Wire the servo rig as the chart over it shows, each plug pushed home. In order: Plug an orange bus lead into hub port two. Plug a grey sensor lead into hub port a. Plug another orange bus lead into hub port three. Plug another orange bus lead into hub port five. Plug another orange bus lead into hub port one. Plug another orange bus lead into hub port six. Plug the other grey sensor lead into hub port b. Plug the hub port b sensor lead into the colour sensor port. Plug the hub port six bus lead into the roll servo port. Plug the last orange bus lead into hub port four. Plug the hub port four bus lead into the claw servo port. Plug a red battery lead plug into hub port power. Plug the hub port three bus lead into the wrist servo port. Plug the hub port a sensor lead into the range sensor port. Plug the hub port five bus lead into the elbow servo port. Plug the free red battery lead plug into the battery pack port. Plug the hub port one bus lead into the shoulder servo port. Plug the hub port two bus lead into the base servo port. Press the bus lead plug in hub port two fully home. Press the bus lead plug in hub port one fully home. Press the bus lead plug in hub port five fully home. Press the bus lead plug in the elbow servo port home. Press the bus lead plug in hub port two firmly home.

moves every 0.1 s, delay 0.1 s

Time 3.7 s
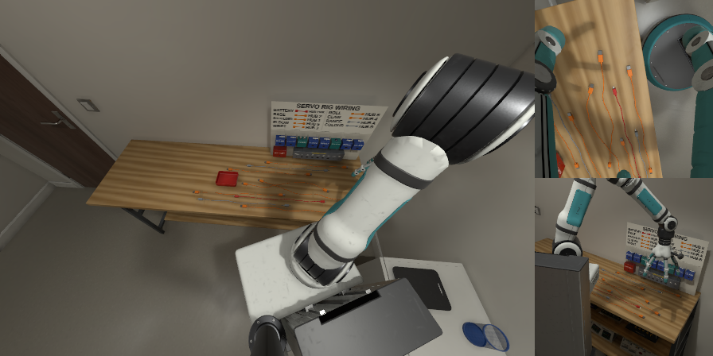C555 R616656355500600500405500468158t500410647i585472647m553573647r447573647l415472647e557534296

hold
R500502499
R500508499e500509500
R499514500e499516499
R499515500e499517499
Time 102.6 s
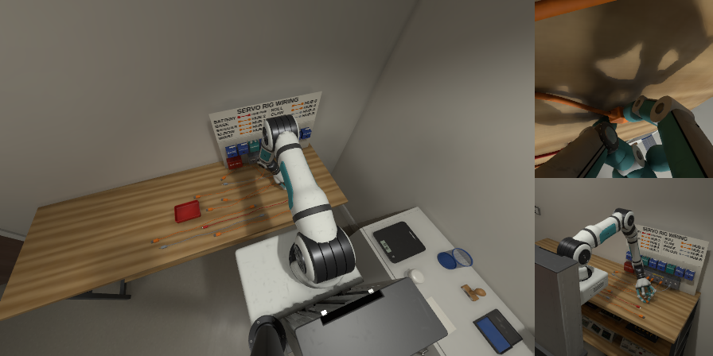C556 R540734397564575486573434483038t500528600i511498645m516522608r485520607l484497647e514597358

R501491499
R500484500500499500500
R499478500500498500500
R496474501500494500500
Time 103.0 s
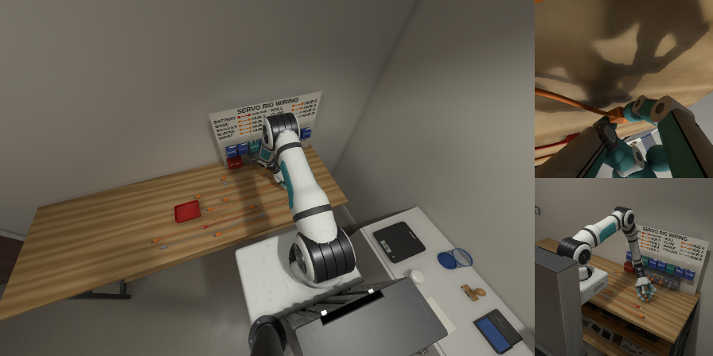C556 R540730397564575486573434484038t500528600i511498645m516522608r485520607l484497647e514594357

R492475503500489500500
R486482505500482500500
R482489507499476500500
R480495508499472500500
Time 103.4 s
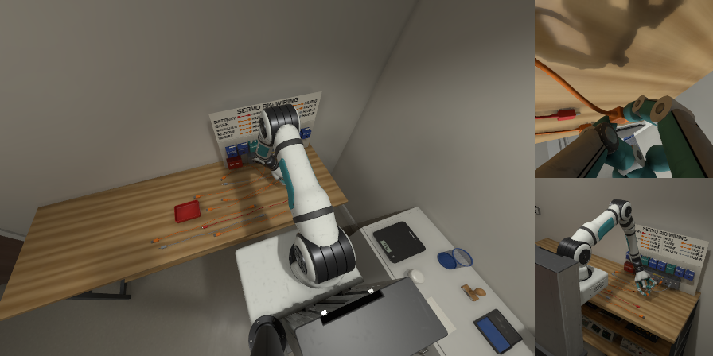C556 R536721399566575497575434496038t500528600i511498645m516522608r485520607l484497647e511585353

R479498509500470500500
R478499509501469500500
R478498510500469500500
R479498510500470500500
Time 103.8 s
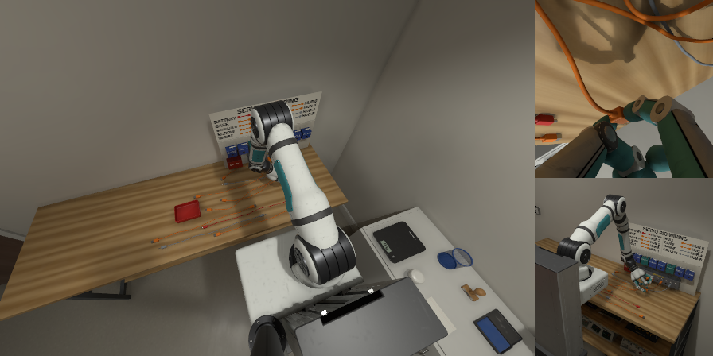C556 R527720404561575525570434528038t500528600i511498645m516522608r485520607l484497647e506580349

R480499510500470501500
R480499510500469501500
R480499510500469501500
R480499510500469501500
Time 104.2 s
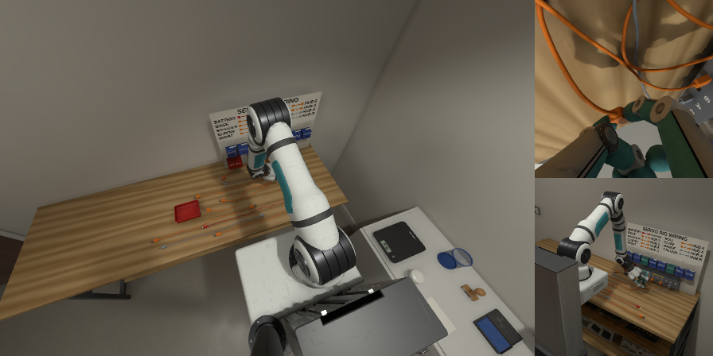C556 R517719409544575548550434556038t500528600i511498645m516522608r485520607l484497647e504576347

R480498511500469500500
R481498511501469500500
R481499512501469501500
R481499512500470501500
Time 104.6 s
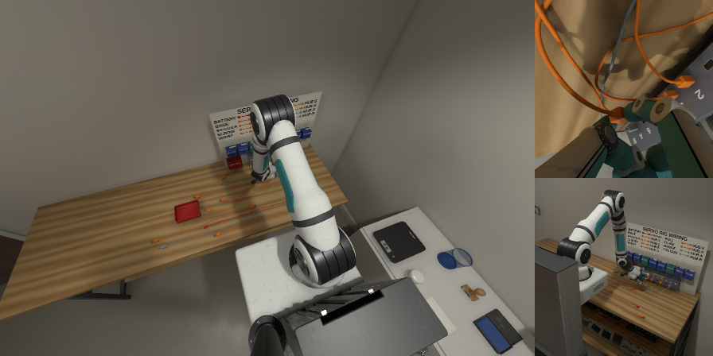C556 R507719415519575563520434573038t500528600i511498645m516522608r485520607l484497647e507574347

R482499512500471501500
R483501513500473501500
R485505515500477501500
R487510517500483501500
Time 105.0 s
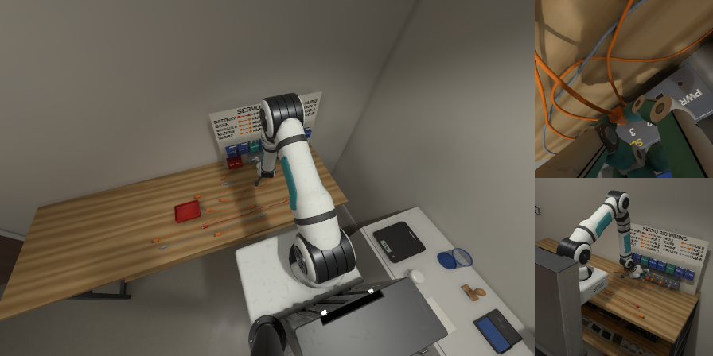C556 R498719420491576565488435575038t500528600i511498645m516522608r485520607l484497647e513575349

R490513519500489501500
R493514517500494501500
R496512514
R498508509
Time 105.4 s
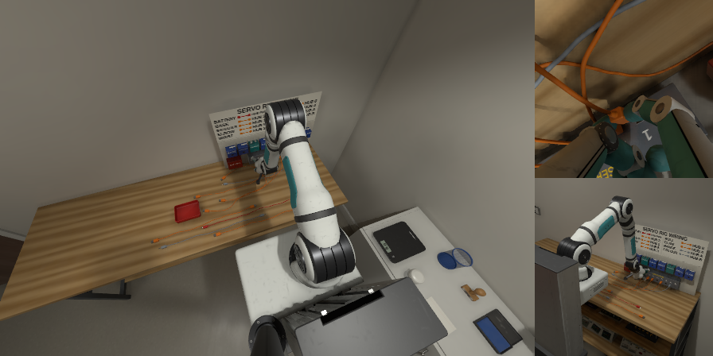C556 R492725427479576562475435572038t500528600i511498645m516522608r485520607l484497647e515582353

R499503505
hold
R500500501
hold
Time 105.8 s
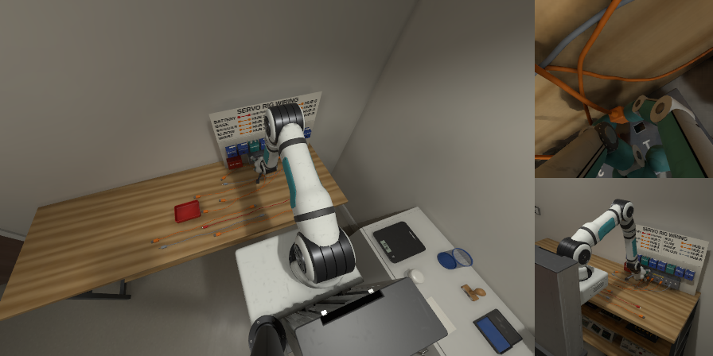C556 R492727430479576562475435572038t500528600i511498645m516522608r485520607l485496647e515585355

hold
R501498500501500498500
R500496500502499497500
R499494501502499495500
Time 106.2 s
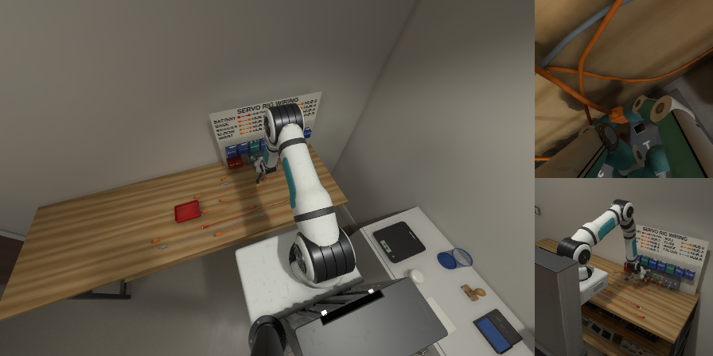C556 R492728430480576562475435571038t500528600i511498645m516522608r485520607l485496647e515585355

R499494501503498493500
R499494502503498493500
R499495502502499494500
R499496503502499496500
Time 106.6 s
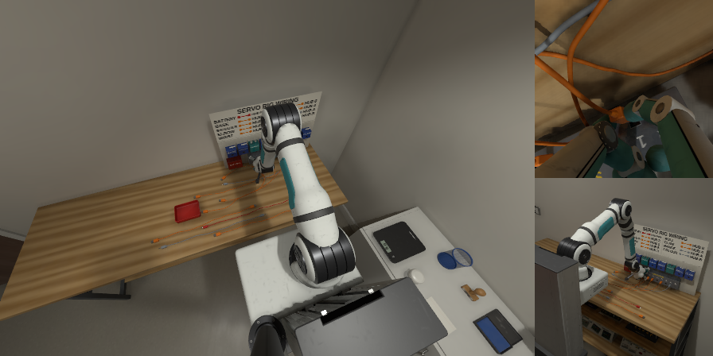C556 R491726431485575564467435568038t500528600i511498645m516522608r485520607l485496647e512584353

R499497504502499498500
R499498504
R499499504
R500500503501500500500
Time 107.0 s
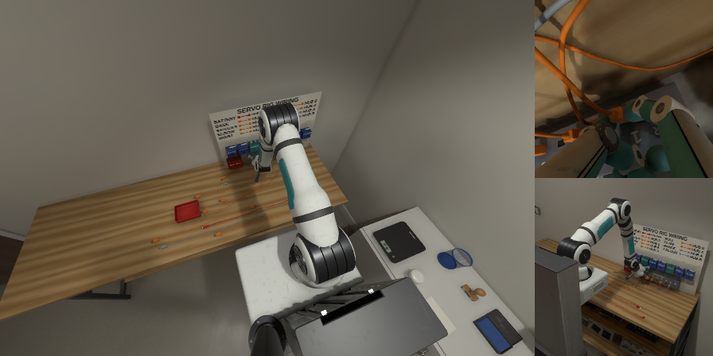C556 R490724433487574566464434566038t500528600i511498645m516522608r485520607l485496647e511584353

R500499502
hold
hold
hold
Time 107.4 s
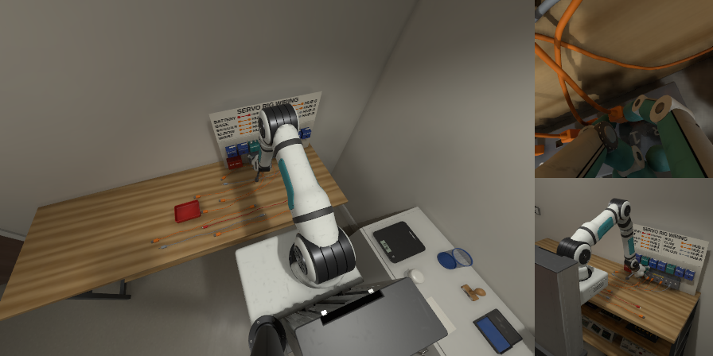C556 R490725433487574566464434566038t500528600i511498645m516522608r485520607l485495647e511585353

R500499502501500501500
R499498504502500501500
R499498505503500501500
R499498504
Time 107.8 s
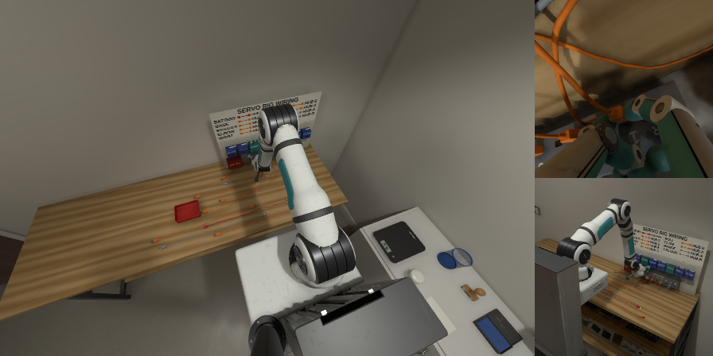C556 R490724434487573567464433565038t500528600i511497645m516522608r485520607l485495647e511585354

R500498504
hold
R500498503
hold
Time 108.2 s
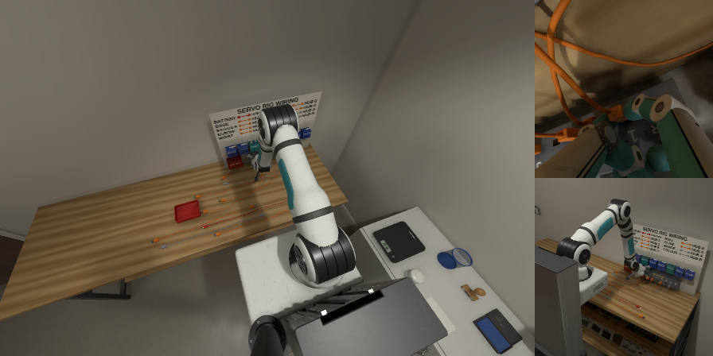C555 R490724435487572568465432564038t500528600i511497645m516522608r485520607l485494647e511586354

hold
R500498502
R501498500
R502499498
R503499495500500501500
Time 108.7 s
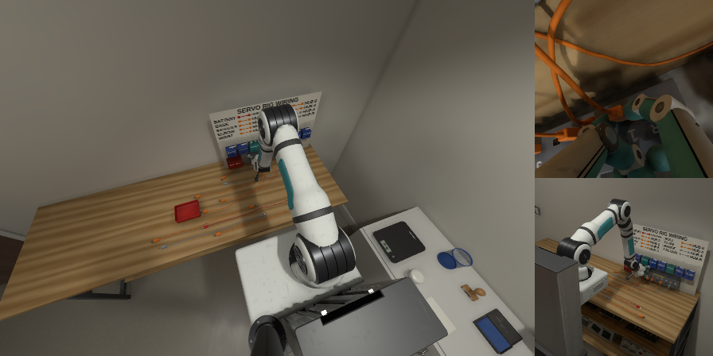C556 R490724434486572568465432564038t500528600i511497645m516522608r485520607l485495647e511585354

R504501493499500503500
R505503491497501505500i492500496l509501496
R505505491495502506500i492499496
R505505493494502507500
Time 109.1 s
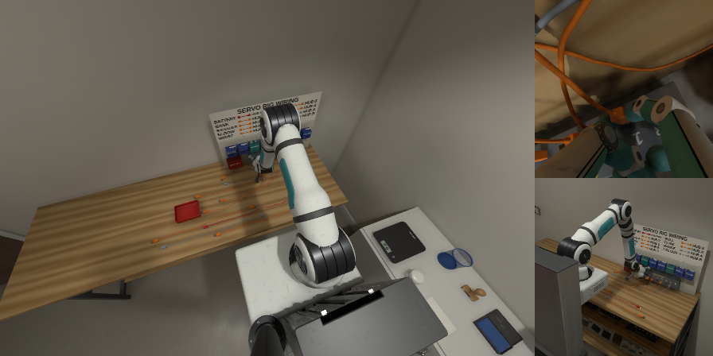C556 R491725431484573567469432566038t500528600i511498645m516522608r485520607l485496647e512585354

R503505496495501506500
R502503497497501505500
R502502498
R502500499499500501500
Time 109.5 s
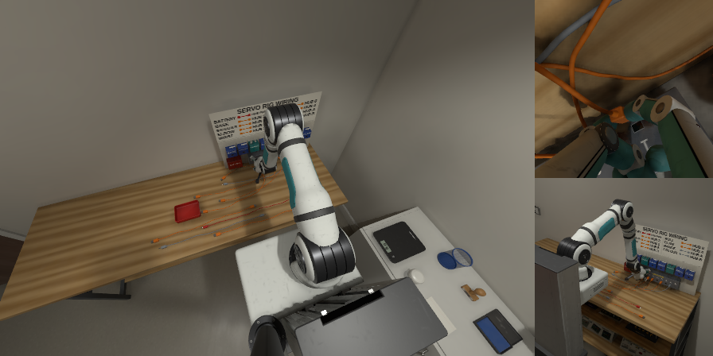C556 R491727430479575563475434571038t500528600i511498645m516522608r485520607l485496647e515585355

hold
hold
R500498499501500499500
R500497500501500498500
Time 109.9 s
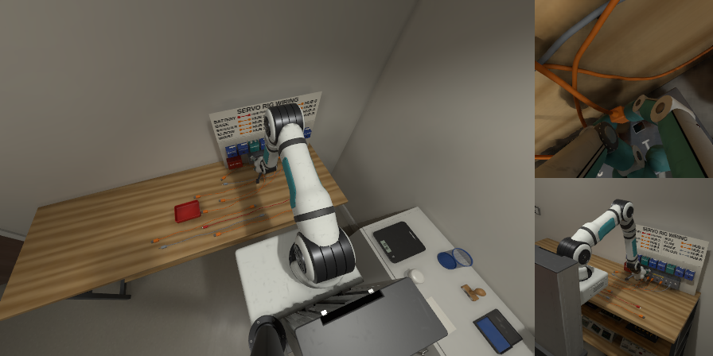C556 R492727430479575562475434571038t500528600i511498645m516522608r485520607l485496647e515585355

R499495500502499496500
R499494501503499494500
R498494501503499493500
R498494502502499494500
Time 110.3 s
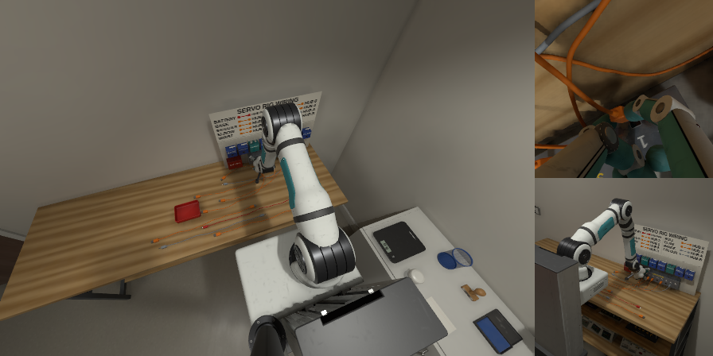C556 R491726431484575564470434569038t500528600i511498645m516522608r485520607l485496647e513584354

R498495503502499496500
R499497504
R499499504501500500500
R500499503
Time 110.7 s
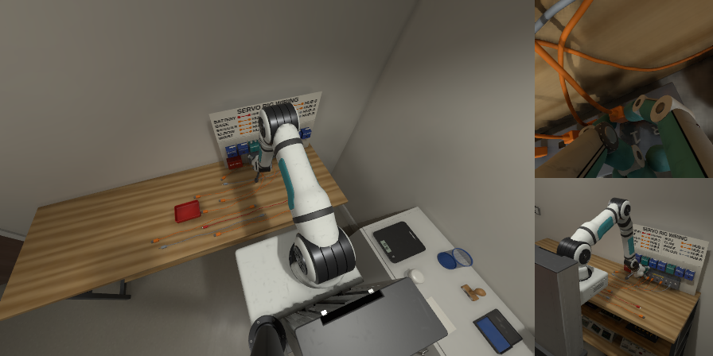C556 R490724432486574566466434567038t500528600i511497645m516522608r485520607l485495647e511584353

R500499503501500500500
R500499503
R499499503
hold
